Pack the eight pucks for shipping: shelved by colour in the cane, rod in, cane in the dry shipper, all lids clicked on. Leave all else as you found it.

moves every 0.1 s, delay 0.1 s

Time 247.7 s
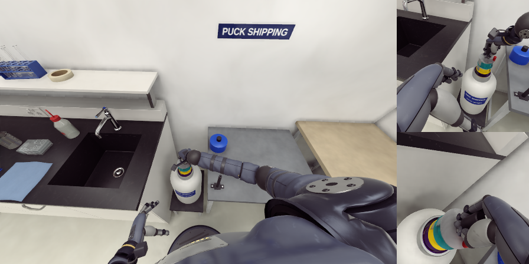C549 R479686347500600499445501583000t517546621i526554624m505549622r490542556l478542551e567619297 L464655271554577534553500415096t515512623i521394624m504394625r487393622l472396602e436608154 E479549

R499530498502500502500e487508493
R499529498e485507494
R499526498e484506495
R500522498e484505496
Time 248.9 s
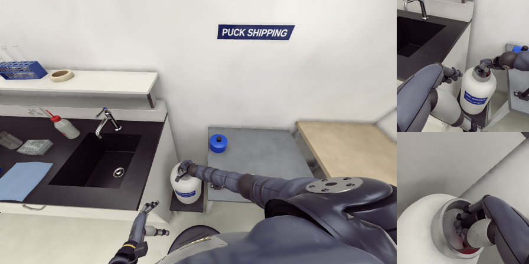C549 R479717347499600500445499583000t517546621i526554624m505549622r490542556l478542551e550624292 L464656271554577534553500415096t515512623i521394624m504394625r487393622l472396602e436608155 E479549

Re501503501
hold
hold
R499496499
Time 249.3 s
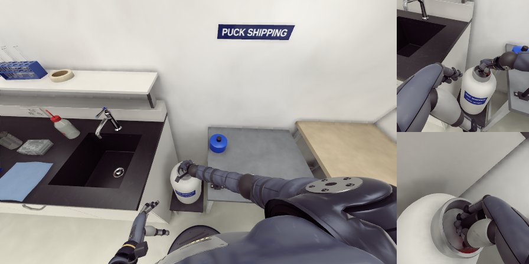C549 R479717347500600501445499583000t517546621i526554624m505549622r490542556l478542551e550624292 L464656271554577534553500415096t515512623i521394624m504394625r487393622l472396602e436608155 E479549

R499507500500500500500t504532480i494483492m499487492
Rt501512495i498494498m500495498
Rt500499500i501501500m500501501
Rt500498500i502502500m500503501
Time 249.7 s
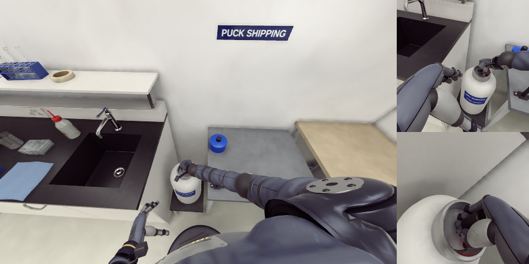C549 R478717349499600501445499583000t517545622i525554624m505549622r490542556l478542551e547624294 L464656271554577534553500415096t515512623i521394624m504394625r487393622l472396602e435608156 E479549

Rt499498500i500504501m500504501
Rt499497500i500505501m500506501
Rt498483502i501515502m501518503r500500503l501498502
Rt498475502i500522501m501526503r500499504l500499503
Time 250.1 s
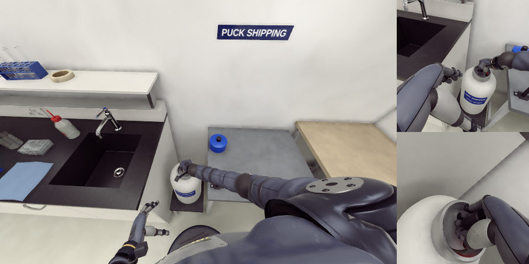C549 R477717349498600501445498583000t517542622i526556623m505551621r490542556l478542551e548624293 L464656271554577534553500415096t515512623i521394624m504394625r487393622l472396602e435608156 E479549

Rt498473502i499523501m502526503r500498507l501498505
Rt499478501i497516500m501510501l500499503
Rt499483501i498500501r500499505l501498503
Rt499494501i499499501r500500503l500499504
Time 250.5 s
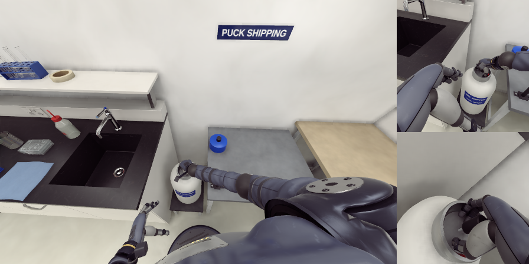C549 R477717349498600501445498583039t515522623i524580625m506571624r490540563l478540556e548624293 L464656271554577534553500415096t515512623i521394624m504394625r487393622l472396602e435608156 E479549

Rt500509499i499494500m500500501r500500501l500500502
Rt501521496i499491498m500496499r500500497l500501499
R506506498t503529492i499487497m500491497l501501497
R505501499t502521494i499491498r500500497
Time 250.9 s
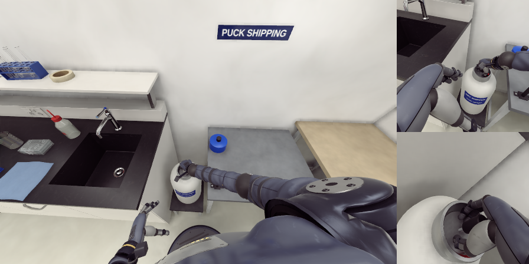C549 R477717349498600501445498583022t515533622i523571624m506567624r490540564l478539557e548624293 L464656271554577534553500415096t515512623i521394624m504394625r487393622l472396602e435608156 E479549

R504492498t499484504i501503502m500507502r500500502l500499502
R503478499t498474506r500500502l500499504
R502468500t497472505m500510503r500500502e526498507
R505467501t499485501i500507500m500509501r500500502
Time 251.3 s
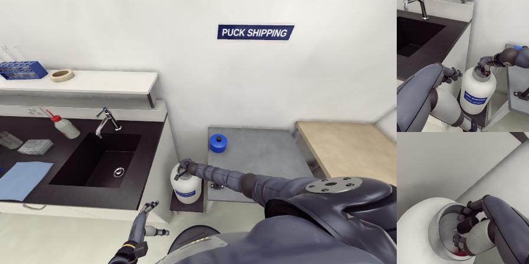C549 R478711348499600501445499584033t515524624i524571626m506571625r490540564l479539559e552624293 L464655271554577534553500415096t515512623i521394624m504394625r487393622l472396602e435608155 E479549

R508468505500501500500t500495500m500506501
R516473514500503500500t501501500m500503500
R526478522499504500500i500501500
R534482529499505500500
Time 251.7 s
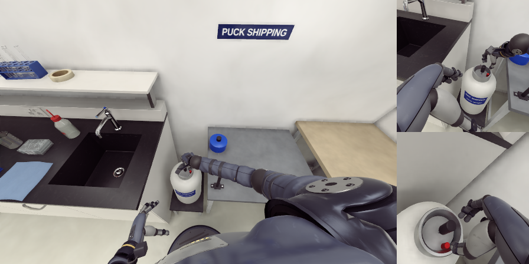C549 R483698353499600501447499585047t515515625i524577625m506577625r490540566l479539560e563622296 L464655271554577534553500415096t515512623i521394624m504394625r487393622l472396602e435608155 E479549

R538484532500506500500
R540485534500507500500e522486513
R539485534500507500500e521484513
R539486534500507499500
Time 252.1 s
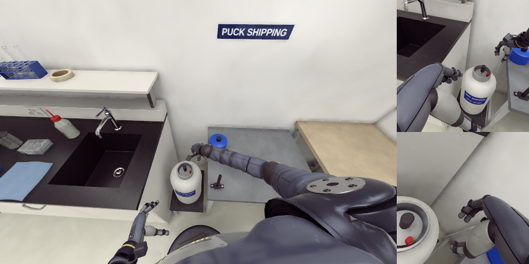C549 R499690367499600501456499590046t515516625i524577625m506577625r490540566l479539560e573616301 L464655271554577534553500415096t515512623i521394624m504394625r487393622l472396602e435608155 E479549

R540485534500507500500
R540485533500507500500
R540485533500506500500
R539485533500506500500
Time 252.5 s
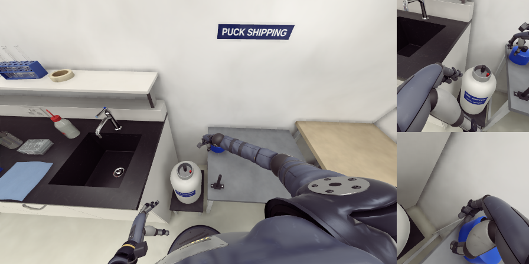C549 R516684381500600501465499594046t515516625i524577625m506577625r490540566l479539560e580610306 L464655271554577534553500415096t515512623i521394624m504394625r487393622l472396602e435608155 E479549

R539485534500507500500
R536487531500506500500
R532488527500505500500
R523491519500504499500e503489509
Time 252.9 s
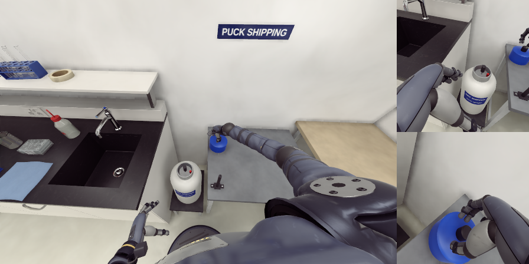C549 R532678395499600500473499596046t515516625i524577625m506577625r490540566l479539560e584604310 L464655271554577534553500415096t515512623i521394624m504394625r487393622l472396602e435608155 E479549

R514494512500503499500
R507497506
hold
hold
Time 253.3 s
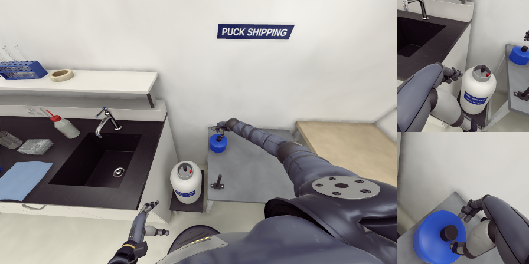C549 R538676400500600500477500597046t515516625i524577625m506577625r490540566l479539560e585601313 L464655271554577534553500415096t515512623i521394624m504394625r487393622l472396602e435608155 E479549

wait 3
R499502501
R499503502
hold
hold
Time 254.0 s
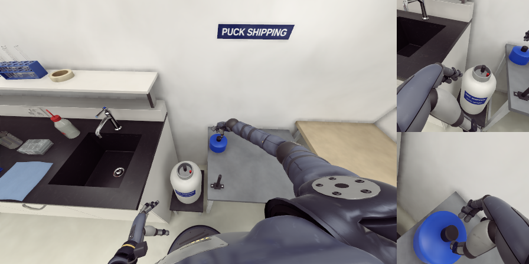C549 R537677401500600500477500597046t515516625i524577625m506577625r490540566l479539560e584601313 L464655271554577534553500415096t515512623i521394624m504394625r487393622l472396602e435608155 E479549

R500500500
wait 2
R500505500
R501511500
R501517500
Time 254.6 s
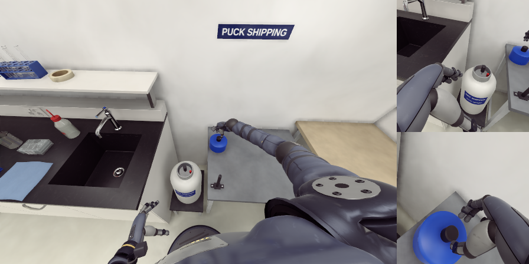C549 R537678401500600500477500597046t515516625i524577625m506577625r490540566l479539560e583601313 L464655271554577534553500415096t515512623i521394624m504394625r487393622l472396602e435608155 E479549

R500520500
R500519500
R500517500
R500513500
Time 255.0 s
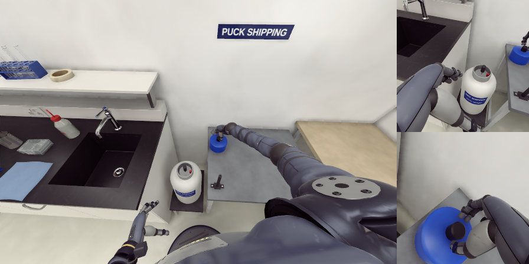C549 R538686401500600500477500597046t515516625i524577625m506577625r490540566l479539560e579604313 L464655271554577534553500415096t515512623i521394624m504394625r487393622l472396602e435608155 E479549

R500509499
R501505500
R500502500
hold
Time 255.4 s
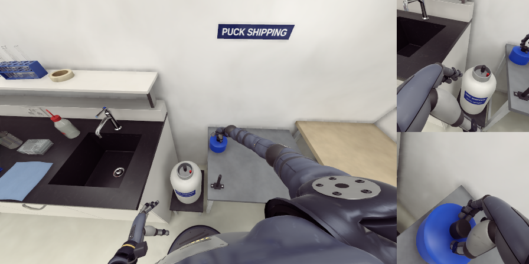C549 R538690401500600500477500597046t515516625i524577625m506577625r490540566l479539560e576605313 L464655271554577534553500415096t515512623i521394624m504394625r487393622l472396602e435608155 E479549

Rt500503499i500498500m500497500
Rt500512499i500489500m500489500
Rt500512500i500488500m500488500
Rt500502500i500499500m500499500
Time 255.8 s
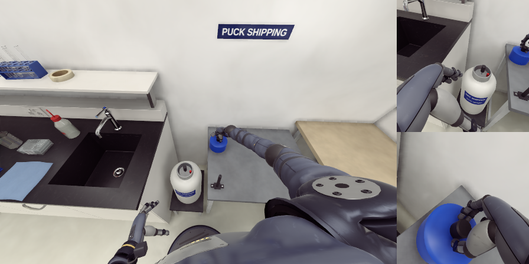C549 R538690401500600500477500597034t515522624i524571626m506571625r490540566l479539560e575605313 L464655271554577534553500415096t515512623i521394624m504394625r487393622l472396602e435608155 E479549

Rt500506498i500500499m500500498r500501499l500501498
Rt501514496i499496498m500496497r500500497l501500497
Rt501519495i499492498m500493497l501500497
R500496500t501516496m499492498r500500497l501500497
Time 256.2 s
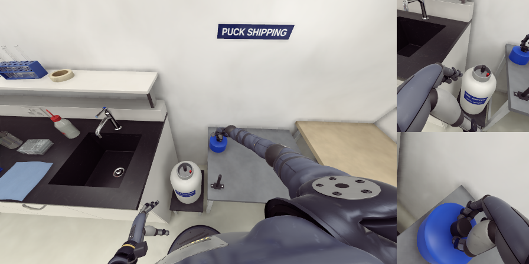C549 R538690401500600500477500597030t515525624i524570625m506570624r490540564l479539558e575605313 L464655271554577534553500415096t515512623i521394624m504394625r487393622l472396602e435608155 E479549

R500491500t501517496i499490498m499490498r500500497
R499484500r500500497l500500498
R497477498m500490497r500500497l500500498
R492476493t502518495m500491497r500500497l500500498
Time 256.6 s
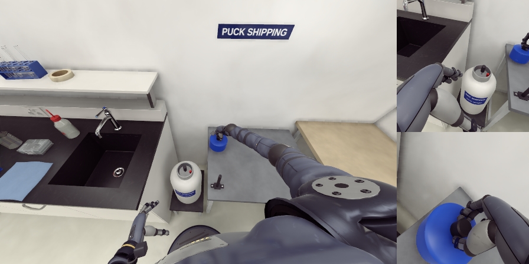C549 R538686400500600500477500597029t515525624i524569625m506569625r490540561l479539555e578604313 L464655271554577534553500415096t515512623i521394624m504394625r487393622l472396602e435608155 E479549

R484481487
R475487480r500501498l500501498
R467491475
R461495471e497509493
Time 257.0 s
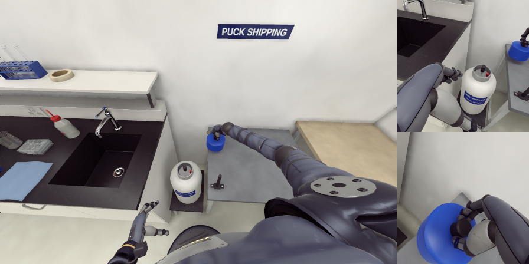C549 R530678394500600501477499597029t515525624i524569625m506569625r491540558l479540553e583604311 L464655271554577534553500415096t515512623i521394624m504394625r487393622l472396602e435608155 E479549

R459496469t501518495r499501499l500501499e493510494
R459497468e489511493
R459497468e486512493
R458497468r500501499l500501499e484513493
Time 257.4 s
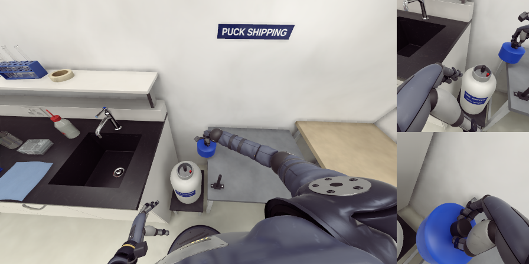C549 R512677380500600501477499597029t515525624i524569625m506569625r490541557l478541551e580609307 L464655271554577534553500415096t515512623i521394624m504394625r487393622l472396602e435608155 E479549

R458497468e481513493
R459497468e479513493
R460497468e478512493
R463497472e478510494
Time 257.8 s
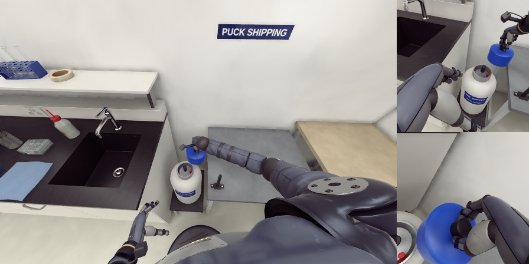C549 R495676366500600501477500597029t515525624i524569625m506569625r490542556l478542551e572614304 L464655271554577534553500415096t515512623i521394624m504394625r487393622l472396602e435608155 E479549

R468497476e480508495
R478498483
R486498489
R494499495
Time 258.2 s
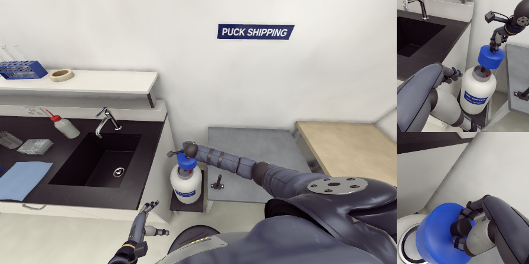C549 R483675357500600501477500597029t515525624i524569625m506569625r490542556l478542551e564618302 L464655271554577534553500415096t515512623i521394624m504394625r487393622l472396602e436608155 E479549

hold
hold
R500499500
hold
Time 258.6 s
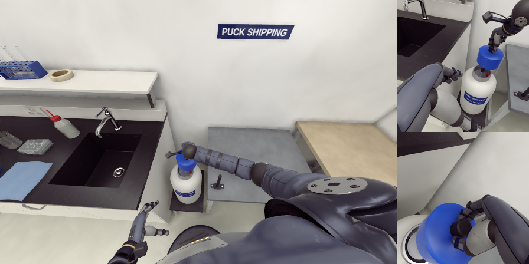C549 R482675356500600500477500597029t515525624i524569625m506569625r490542556l478542551e563619301 L464655271554577534553500415096t515512623i521394624m504394625r487393622l472396602e435608155 E479549

R498501497
R496503494
R493508489
R491512485
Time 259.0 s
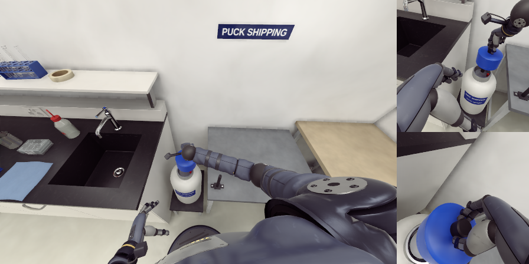C549 R481677355500600500477500597029t515525624i524569625m506569625r490542556l478542551e562619301 L464655271554577534553500415096t515512623i521394624m504394625r487393622l472396602e435608155 E479549

R491515485
R493516490501500499500
R497519495
R499519498500500500500
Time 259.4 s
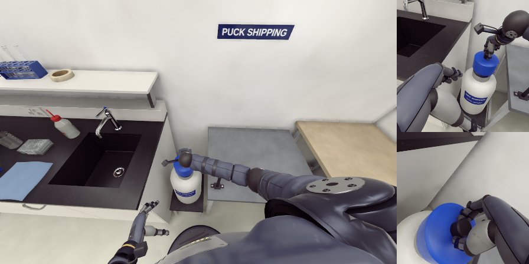C549 R478684350501600501477499597029t515525624i524569625m506569625r490542556l478542551e559622297 L464655271554577534553500415096t515512623i521394624m504394625r487393622l472396602e435608155 E479549

R500516500
R500513500
R500512499
R500512499
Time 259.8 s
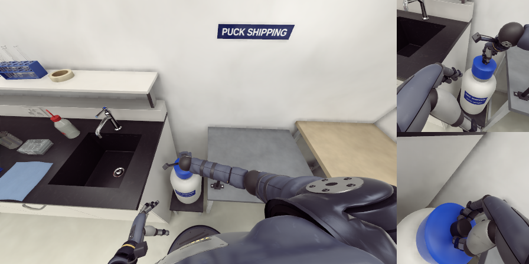C549 R477691349501600501477500597029t515525624i524569625m506569625r490542556l478542551e556623295 L464655271554577534553500415096t515512623i521394624m504394625r487393622l472396602e435608155 E479549

R500511500e497500501
R500512500
R501515499
R501520499
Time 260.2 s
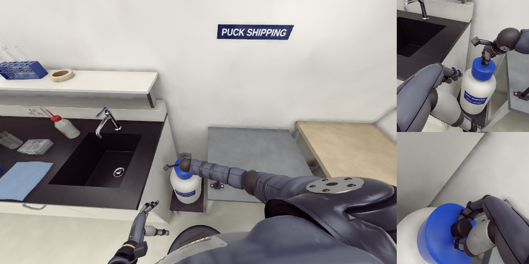C549 R477694350500600502477499597028t514525624i524568625m506568624r490542556l478542551e554623296 L464655272554577534553500415096t515512623i521394624m504394625r487393622l472396602e435608156 E479549

R501523499
R502525499
R502526499
hold
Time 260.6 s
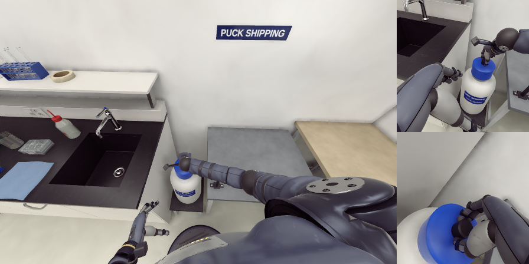C549 R476695352500600501477499597029t513524623i523567625m505568624r490542556l478542551e552623298 L464655272554577535553501415096t515512623i521394624m504394625r487393622l472396602e434608158 E479549

R503526498
hold
R503525498
R503520498
R503513498t503517497i499495499m501494499r500501500
R502507498t501507499i500498499m500497499
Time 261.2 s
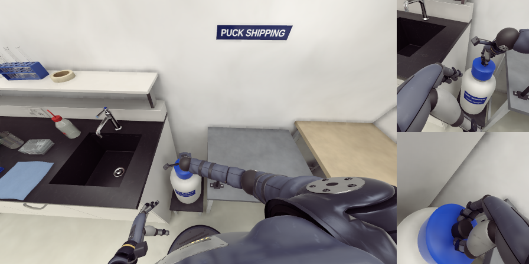C549 R476694352500600501477499597029t513524623i523567624m505567624r490542556l478542551e553623297 L464655272554577535553500415096t515512623i521394624m504394625r487393622l472396602e435608157 E479549

R501502498t499499500i499500500m499500500r500499500
R501501498t499498500i500502500m500502500r500499500
R501500498t499496500i500502500m500503500
R501497498t500496500i500503500m500504500
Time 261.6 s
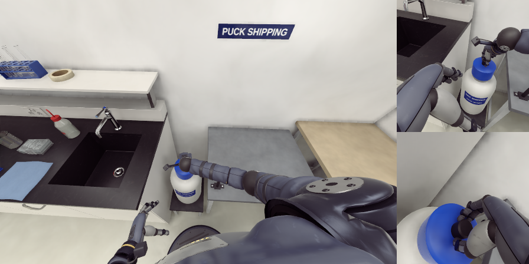C549 R477694349501600501477500597032t513522623i523569625m505569624r490542556l478542551e555623295 L464655271554577534553500415096t515512623i521394624m504394625r487393622l472396602e435608155 E479549

R501491499t501490500i500512500m500511500r500499502l500499503
R501483500t502492501i500513501m501513501r500499506
R502477499t502494501m501508501l501498506e510496506
R506478492500501500500i500503501l500499503e514497502
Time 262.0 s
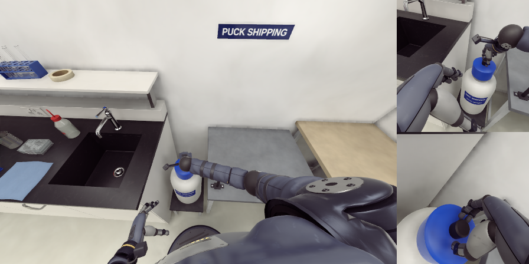C549 R478690349501600501477499597051t514514624i523580625m505580625r490541558l478541553e557623295 L464655271554577534553500415096t515512623i521394624m504394625r487393622l472396602e435608155 E479549

R512483484500502500500t501499500i500499500r500500502l501498503e519500495
R521492473500503500500r500500502l501499503e526503486
R529499465499504500500e532505480
R533504459499505501500r500500502l500500502e534504475
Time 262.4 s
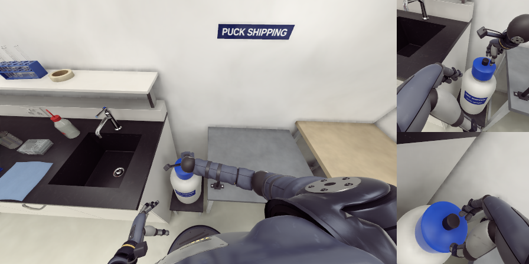C549 R483683342501600501480499598056t515512624i523582626m506582625r490540563l479539557e565623293 L464655271554577534553500415096t515512623i521394624m504394625r487393622l472396602e435608155 E479549

R533505459500505501500r500500502e534502474
R527505466500504500500l500500501
R518504476
R509502488499501500500r500500501
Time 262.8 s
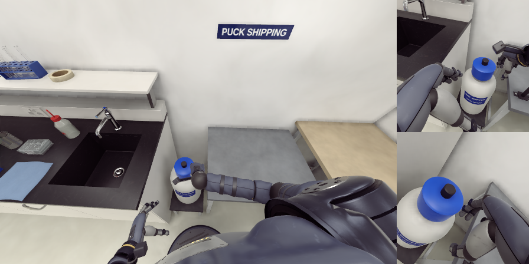C549 R496684326500600501486499599056t515512624i523582626m506582625r490540565l479539559e578624284 L464655271554577534553500415096t515512623i521394624m504394625r487393622l472396602e435608156 E479549

R503501496
hold
hold
hold
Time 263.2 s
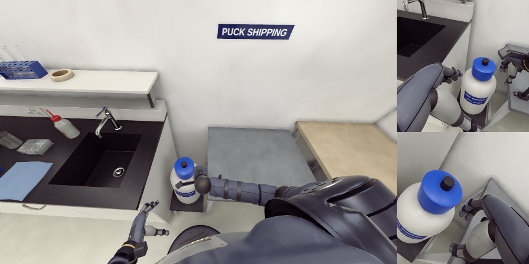C549 R499685323500600500487500599056t515512624i523582626m506582625r490540566l479539560e581624281 L464655271554577534553500415096t515512623i521394624m504394625r487393622l472396602e435608155 E479549

hold
hold
hold
hold
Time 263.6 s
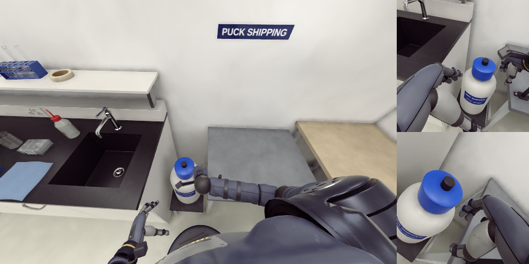C549 R499685323500600500487500599056t515512624i523582626m506582625r490540566l479539560e581624281 L464655271554577534553500415096t515512623i521394624m504394625r487393622l472396602e435608155 E479549

hold
hold
hold
hold
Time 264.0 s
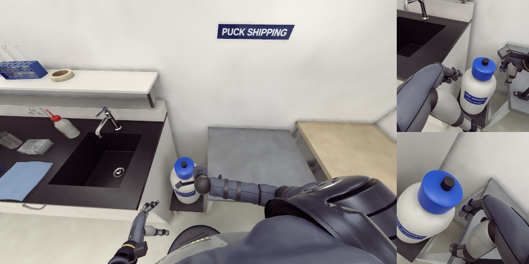C549 R499685323500600500487500599056t515512624i523582626m506582625r490540566l479539560e581624281 L464655271554577534553500415096t515512623i521394624m504394625r487393622l472396602e435608155 E479549

done
